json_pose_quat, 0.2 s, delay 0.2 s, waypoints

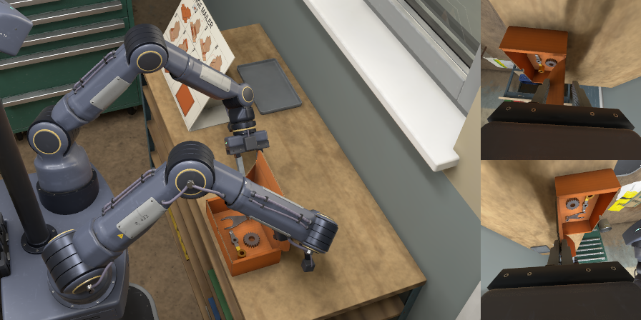R 561 -160 993, -4 71 -71, -100 -2 3, 2. L 546 27 949, -1 -70 -71, 100 1 -3, 44. Base. Camera 159 -958 2210, 22 63 -75, 95 -30 3
{"right": {"position": [0.561, -0.160, 0.993], "rotation": [0.257, -0.656, 0.651, 0.284], "gripper": 0.002}, "left": {"position": [0.546, 0.027, 0.949], "rotation": [0.262, 0.646, 0.661, -0.276], "gripper": 0.044}, "base": [0.000, 0.000, 0.000]}

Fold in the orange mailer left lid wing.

{"right": {"position": [0.562, -0.158, 0.993], "rotation": [0.262, -0.651, 0.655, 0.279], "gripper": 0.000}, "left": {"position": [0.555, 0.010, 0.950], "rotation": [0.265, 0.647, 0.660, -0.276], "gripper": 0.004}, "base": [0.000, 0.000, 0.001]}
